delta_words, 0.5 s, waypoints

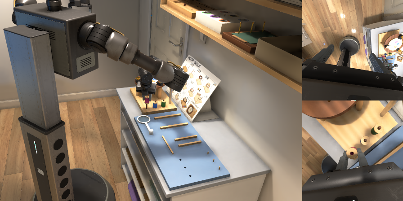R 13 829 1454, 7 94 34, 98 0 -20, 28. L -412 431 1725, 0 100 0, 99 0 -13, 110. Base. Camera 930, 2 50 87, 100 -5 0

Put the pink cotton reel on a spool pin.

R down 32 close 28 L right 0 B500500500
